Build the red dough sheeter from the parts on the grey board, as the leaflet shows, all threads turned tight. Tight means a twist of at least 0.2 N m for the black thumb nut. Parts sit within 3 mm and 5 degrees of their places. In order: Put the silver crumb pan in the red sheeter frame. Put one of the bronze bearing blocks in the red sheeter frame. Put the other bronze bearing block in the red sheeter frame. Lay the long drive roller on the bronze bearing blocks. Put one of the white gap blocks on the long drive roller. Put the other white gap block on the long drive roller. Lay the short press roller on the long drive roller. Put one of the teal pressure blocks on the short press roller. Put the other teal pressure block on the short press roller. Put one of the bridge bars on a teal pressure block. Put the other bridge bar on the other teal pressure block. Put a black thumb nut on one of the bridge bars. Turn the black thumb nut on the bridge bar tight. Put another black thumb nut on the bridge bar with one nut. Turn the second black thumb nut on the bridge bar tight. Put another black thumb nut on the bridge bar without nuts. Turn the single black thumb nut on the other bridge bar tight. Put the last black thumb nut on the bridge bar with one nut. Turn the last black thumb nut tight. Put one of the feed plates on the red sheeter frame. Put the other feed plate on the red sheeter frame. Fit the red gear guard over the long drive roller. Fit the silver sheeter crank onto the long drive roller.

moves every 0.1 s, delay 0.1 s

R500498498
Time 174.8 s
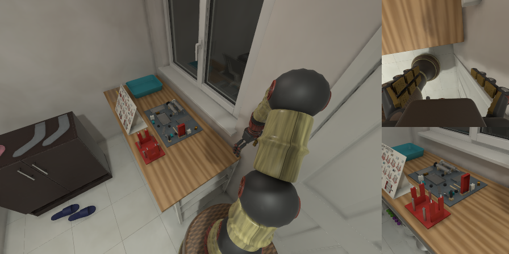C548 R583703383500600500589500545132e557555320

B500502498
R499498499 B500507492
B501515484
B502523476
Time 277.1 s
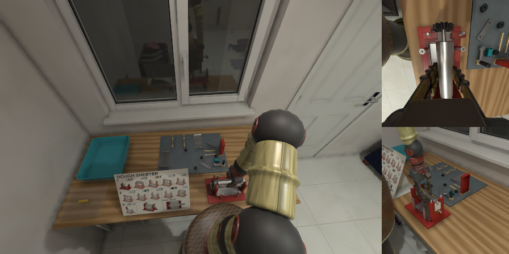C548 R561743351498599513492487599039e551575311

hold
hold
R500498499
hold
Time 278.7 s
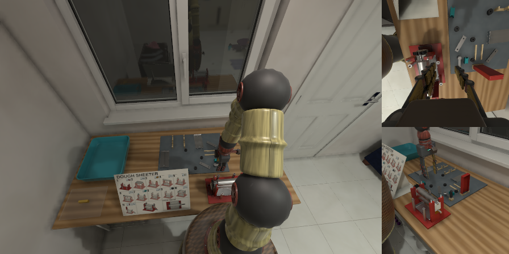C548 R541725373500600507498493600054e538559328

R450525524498504501500
R448527517498503501500
R446529510498503501500
R445530504498503501500
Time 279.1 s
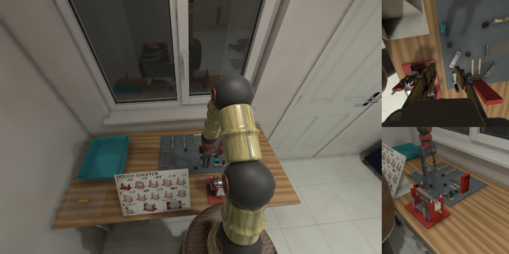C548 R522735382501600504502496600054e528568338

R446530500498503501500
R449529499499503501500
R453529499499503502500
R466527499499502502500
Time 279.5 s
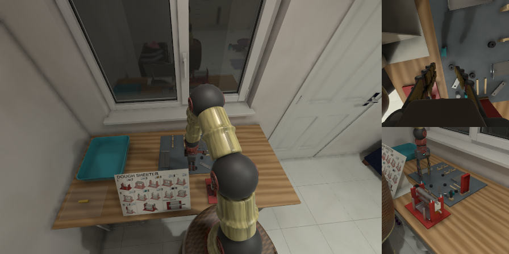C548 R499749383501600500508500600054e510583347

R482524499
R494517499
R499510499
R501504499
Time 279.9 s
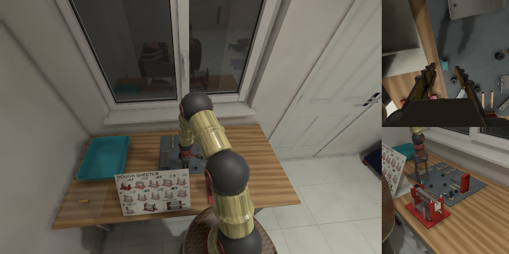C548 R494757383500600499508500600054e506589349

hold
hold
hold
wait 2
R501498499
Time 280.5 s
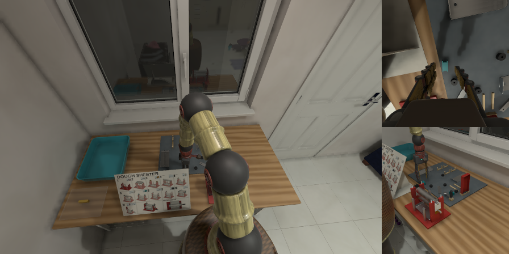C548 R494758383500600500508500600054e505590350

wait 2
R501506498500500500480
R501514498
R501516498
R500512500
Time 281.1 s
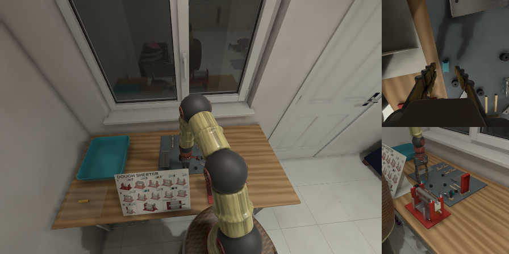C548 R494762382500600499508501600053e505593352

R500507500
R501504499
hold
hold
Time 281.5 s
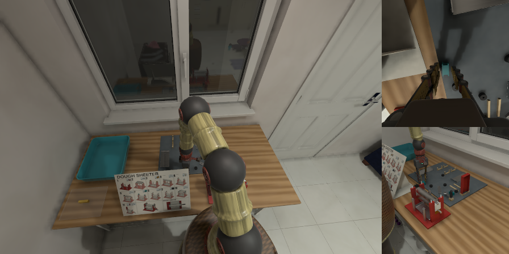C548 R494766382500600500508500600034e504597353

hold
hold
hold
R501498499500500500466
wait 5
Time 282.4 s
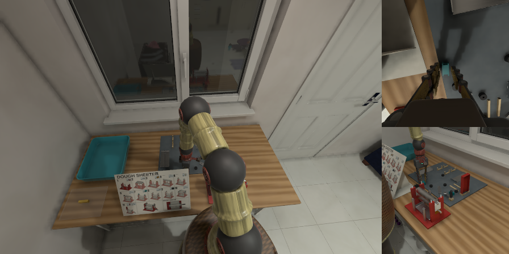C548 R494766382500600500508500600030e504597353

hold
hold
hold
hold
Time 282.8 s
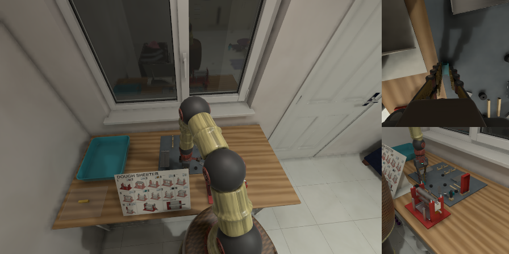C548 R494766382500600500508500600019e504597353

R501491499
R501478499500501500500
R506463498500503500500
R516450495500507500500
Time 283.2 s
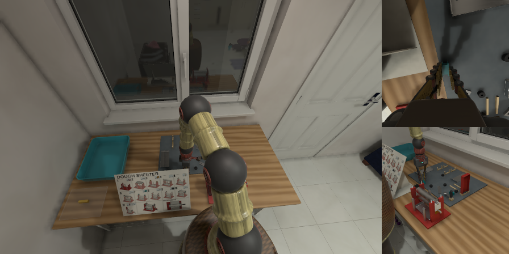C548 R494762382500600500509500600019e505593351

R529447490500512500500
R543454486499518500500
R552463483499522500500
R556467483499524500500
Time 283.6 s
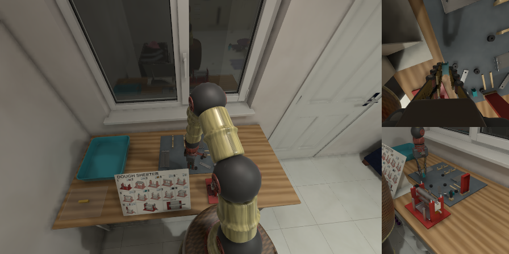C548 R505741379499600501526499597019e516575342

R557470482499525499500
R558472481499525499500
R559476480499526499500
R560480480499527499500
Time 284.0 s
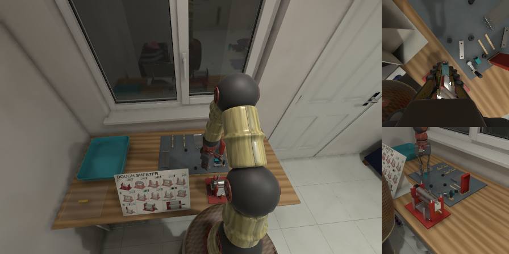C548 R528729371498600501558500581019e531563331

R562485479499527499500
R563489479499527499500
R563493478499528498500
R563496478499528498500
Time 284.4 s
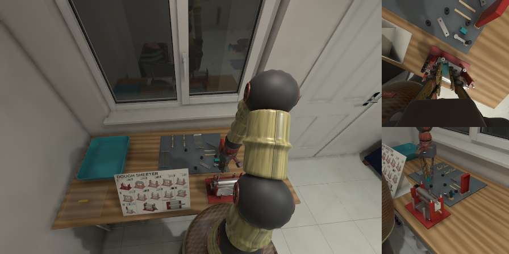C548 R554722363498600501585501553019e547557323

R559499479499526498500
R552500482499523499500
R538506486499517499500
R521516491499510498500
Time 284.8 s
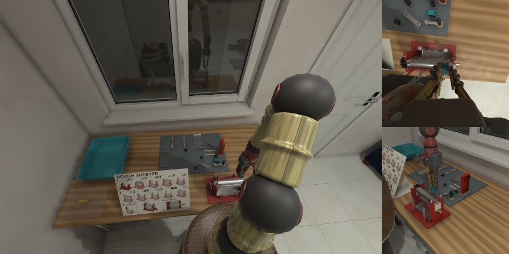C548 R578721355498600501598501517019e560556318

R508519495499504498500
R502513499
R500506499
hold
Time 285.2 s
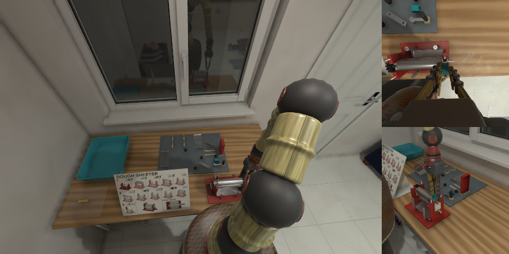C548 R583728353500600500600500509019e565561321

hold
hold
hold
hold
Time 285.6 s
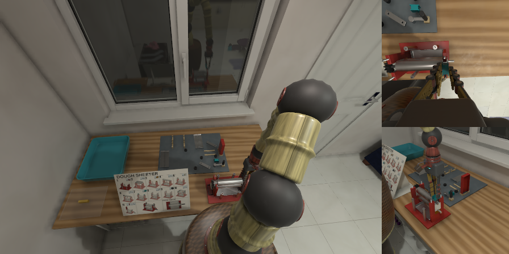C548 R584728353500600500600500509019e566562322

hold
hold
R499498498
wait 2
R499499499
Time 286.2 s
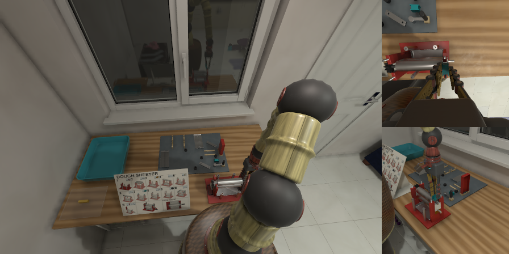C548 R583728353500600500600500509019e566562322

hold
hold
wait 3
R499502498500500496500
R498505498501500493500
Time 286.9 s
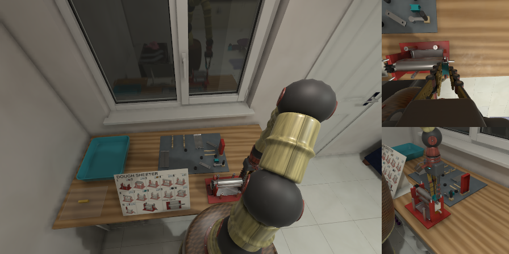C548 R583729353500600500600500509019e566562322

R497505499501500494500
R499503499
R502502500
R503503499
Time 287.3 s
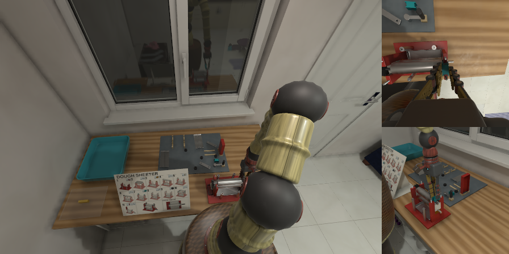C548 R583731353507600500599493509019e563563323

R503503499500500501500
R503503499500500502500
R502504499500500503500
R501505499500500504500
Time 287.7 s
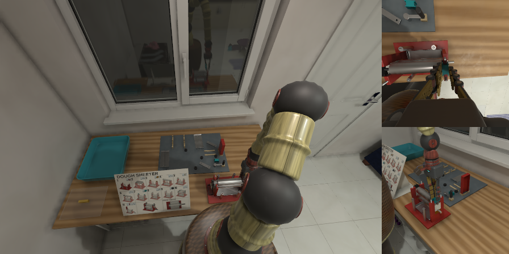C548 R584733353504600500600496508019e566565325

R500503499500500503500
hold
hold
hold
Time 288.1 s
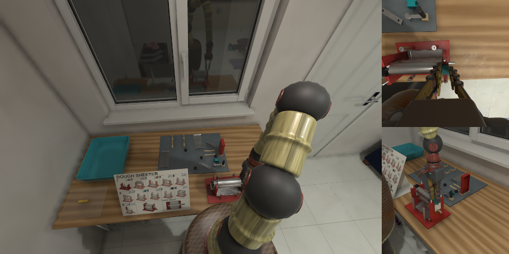C548 R583735353500600500600500508019e568566327

hold
R500499499500500500515
hold
hold
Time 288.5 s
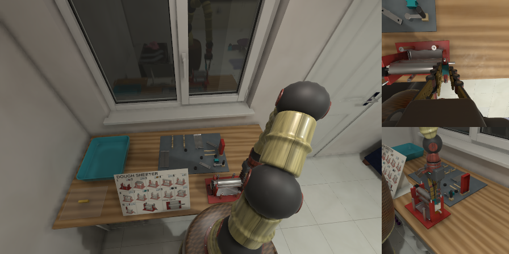C548 R583735353500600500600500509019e569566327

hold
hold
hold
hold
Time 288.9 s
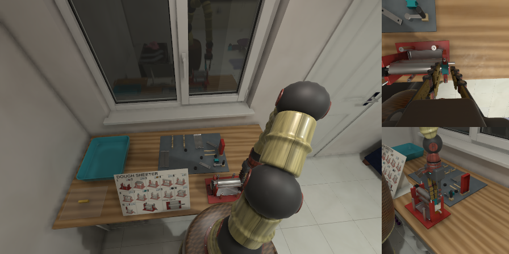C548 R583735353500600500600500509033e569566327

hold
R499496498
R499487499
R499476501501499500500
R495471506501494500500
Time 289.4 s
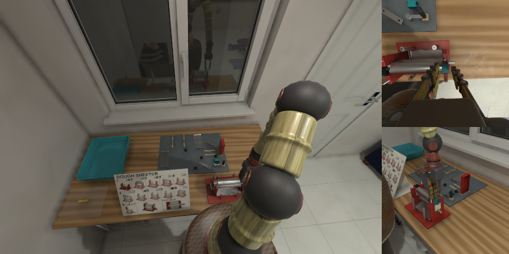C548 R583733353500600500600500508034e568564325

R489473513500487500500
R483482525499478500500
R478491535499471500500
R474498540500466500500
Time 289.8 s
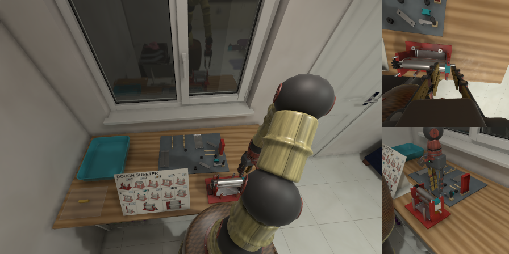C548 R579723360500600500596500527034e561558323

R472500542501464501500
R471506541501464501500
R472512541501464501500
R472521540501464501500
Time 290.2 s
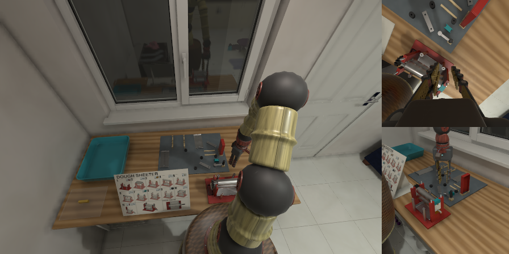C548 R568724377500600500570500571034e554562331

R472528541501464500500
R473533539501466500500
R475536536501468501500
R481541527501475501500
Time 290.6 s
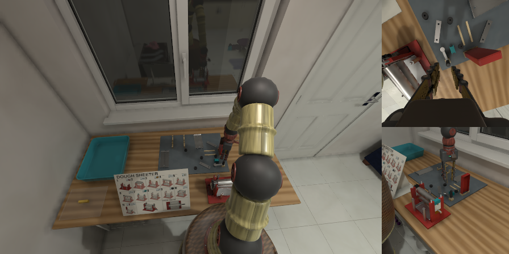C548 R556737397500600499519501598034e547579349

R488544517502483501500
R494538508502491501500
R498527502
R500515499
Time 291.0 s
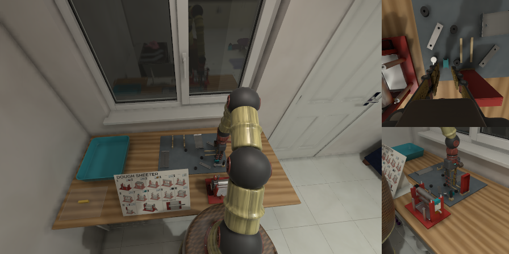C548 R551753404500600499496501600034e546591356

R500507497
R500502498
R500500499
hold
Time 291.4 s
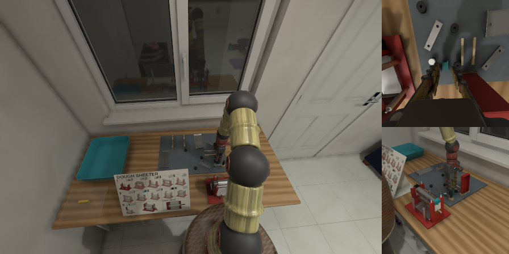C548 R551758404499600500496500600034e546595359

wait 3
R500498498
R500497498
hold
hold
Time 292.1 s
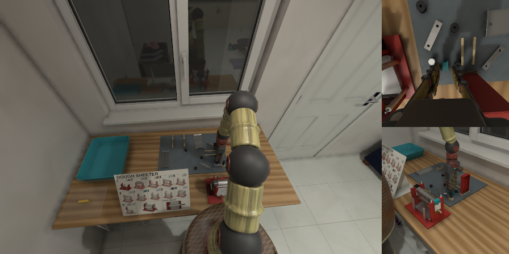C548 R551758404499600500497500600034e546595359

hold
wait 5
R499506499500501500492
R499514499
R499516498500501500500
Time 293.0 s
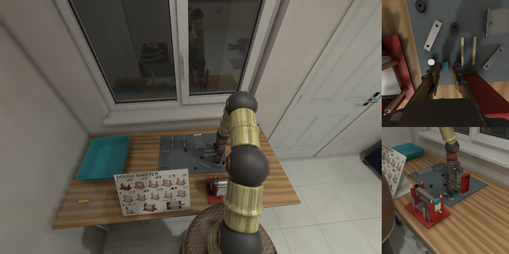C548 R551760404499600500497500600034e546596359

R499512498500501500500
R500507499
R500503499
hold
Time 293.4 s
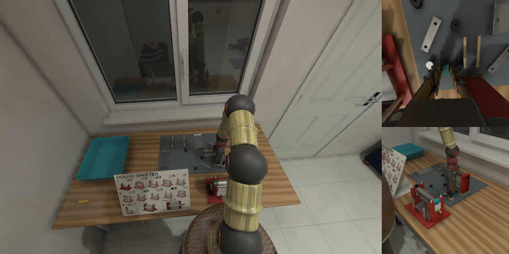C548 R551766404499600499498501600026e546601361

hold
hold
R499499499
hold
hold
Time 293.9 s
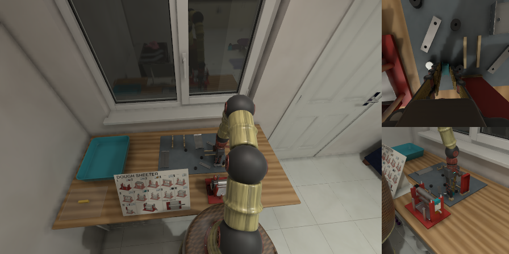C548 R551766404499600499498501600026e546601362

hold
R500498499500500500474
hold
hold
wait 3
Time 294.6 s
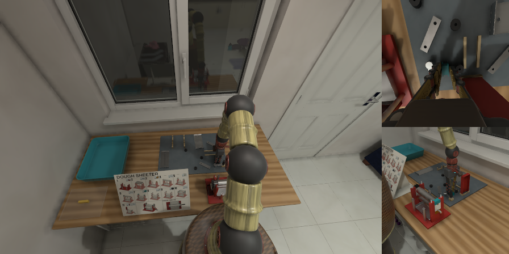C548 R551766404499600499498501600021e546601362

hold
hold
hold
hold
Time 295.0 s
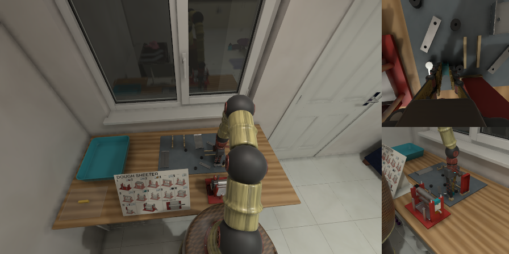C548 R551766404499600499498501600019e546601362

R500491498
R500479498
R500463498501501500500
R499448495500504500500
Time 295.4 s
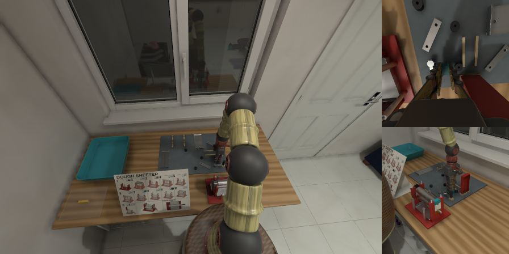C548 R551758403499600500499500600019e546594358

R497441488499508500500
R496440480499514500500
R494445471499521500500
R492452461499529500500
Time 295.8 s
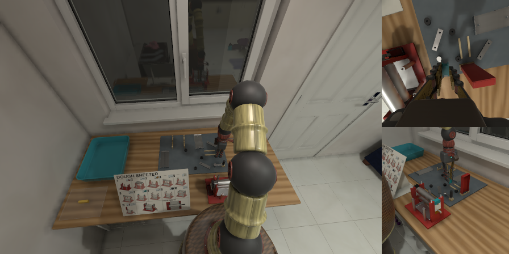C548 R550737398499600501515499599019e544579348

R491461454499535500500
R490468450499537500500
R490476449498538501500
R490485449498539501500
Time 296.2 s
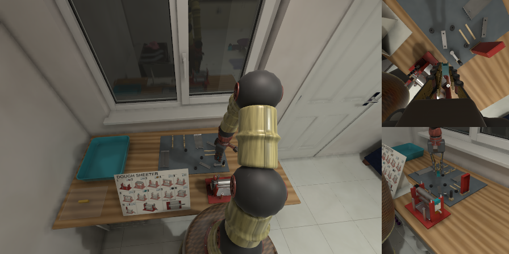C548 R546721380500600502561499579019e541561331

R490494449498539500500
R490500449499538500500
R491504454499534500500
R493507461499529501500
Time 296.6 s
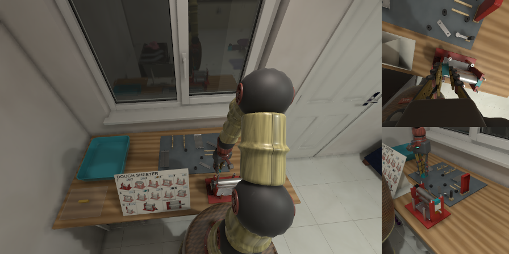C548 R542719359500600501594499534019e539554319

R495511473499520501500
R498517484499511500500
R499518494500505500500
R500513498
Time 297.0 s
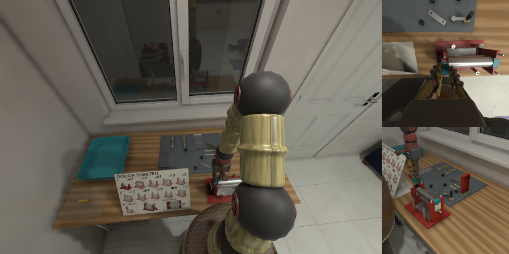C548 R540725349500600499600500509019e538556320

R501505499
hold
hold
hold
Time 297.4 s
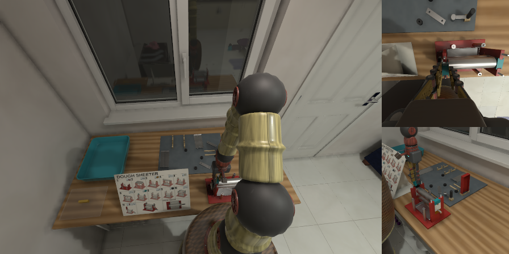C548 R540728349500600500600500508019e539558323

hold
hold
hold
R500499499
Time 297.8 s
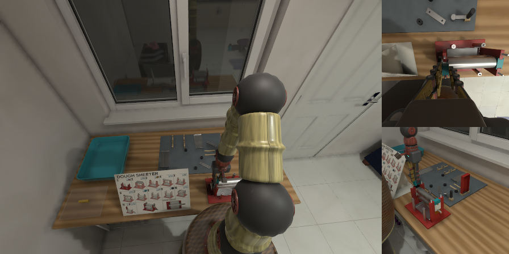C548 R540728349500600500600500508019e538558323

R500499499
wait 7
R501502498499500503500
R501506499499500507500e512508512
R501507500e510508511
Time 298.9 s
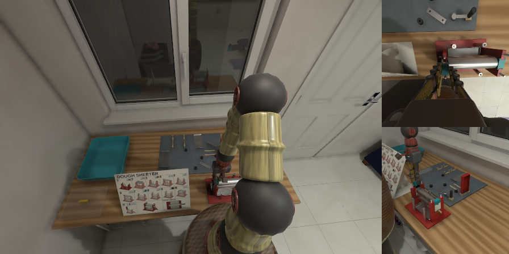C548 R540729349497600499600503508019e540559324

R501505500500500502500
R498503499
R497501498
R497502498501500499500
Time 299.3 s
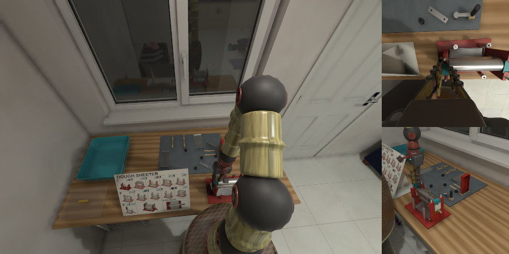C548 R540732349494600499599506508019e541562326

R498503498500500498500
R501503498500500496500
R500504499500500495500
R498503499
